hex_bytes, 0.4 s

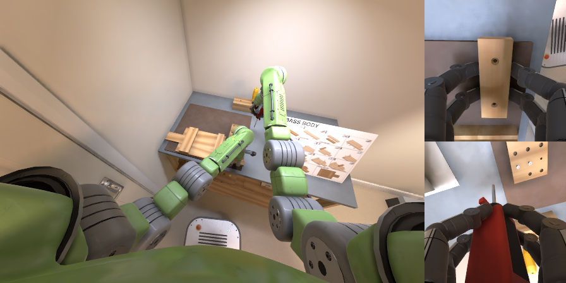R 260 564 559, 10 97 22, -85 -3 53, 10, tips 20 -10 143, 18 16 145, -18 25 146, -18 -21 145. L 137 768 368, 0 100 -1, -30 -1 -96, 28, tips 18 21 146, 18 -23 146, -18 -22 146, -18 22 145. Base. Camera 793, 0 84 55, 100 0 0

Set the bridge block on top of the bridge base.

800800800800800800FFF8008008008008008008008008008008008007AE7FD5AE8157F578DE4F80080080080080080080080080080080480C800800800
